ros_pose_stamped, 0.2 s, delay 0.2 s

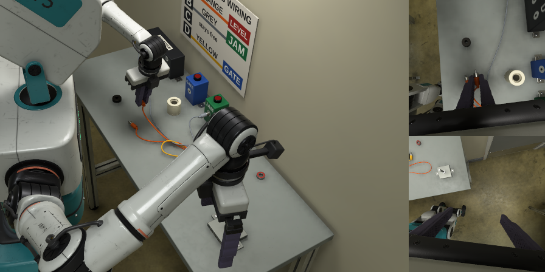R 384 -386 1272, 0 0 -100, 0 -100 0, 128. L 344 353 953, -10 24 -97, 92 38 0, 14. Base. Camera 181 -892 2062, 21 67 -71, 97 -22 8
right_pose: {position: {x: 0.3835, y: -0.3856, z: 1.2725}, orientation: {x: -1.000, y: 0.000, z: -0.001, w: 0.001}}
right_gripper: {position: 0.1280}
left_pose: {position: {x: 0.3437, y: 0.3527, z: 0.9528}, orientation: {x: -0.551, y: -0.824, z: -0.071, w: 0.111}}
left_gripper: {position: 0.0136}
base: {forward: 0.0000, left: 0.0000, turn_left: 0.000}

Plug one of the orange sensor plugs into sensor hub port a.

right_pose: {position: {x: 0.3835, y: -0.3855, z: 1.2725}, orientation: {x: -1.000, y: 0.000, z: -0.001, w: 0.001}}
left_pose: {position: {x: 0.3317, y: 0.4291, z: 0.9875}, orientation: {x: -0.682, y: -0.717, z: -0.081, w: 0.122}}
left_gripper: {position: 0.0000}
